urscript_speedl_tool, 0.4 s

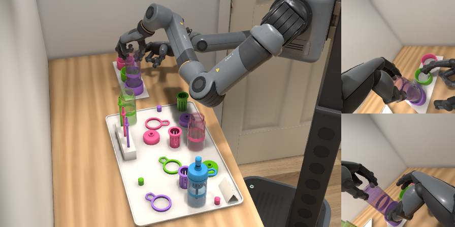R -98 1081 1624, -57 25 -78, -81 0 59, 75, tips 17 1 123, 28 93 125, 6 93 125, -13 40 67. L -144 1018 1562, -2 100 -1, 96 2 -28, 40, tips 17 -17 124, 26 -72 125, 6 -76 125, -14 -43 56. Camera 1183, 0 64 77, 100 0 0

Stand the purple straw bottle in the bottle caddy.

speedl(in_tool([0.000, 0.000, 0.000, 0.00, 0.00, 0.00]), a=5) # right
rq_move(54) # right
set_thumb([0.000, 0.000, 0.000]) # right
set_index([0.000, 0.000, 0.000]) # right
set_middle([0.000, 0.000, 0.000]) # right
set_ring([0.000, 0.000, 0.000]) # right
speedl(in_tool([0.000, 0.000, 0.023, 0.00, 0.00, 0.00]), a=5) # left
rq_move(189) # left
set_thumb([0.000, 0.000, 0.000]) # left
set_index([0.000, 0.000, 0.000]) # left
set_middle([0.000, 0.000, 0.000]) # left
set_ring([0.000, 0.000, 0.000]) # left
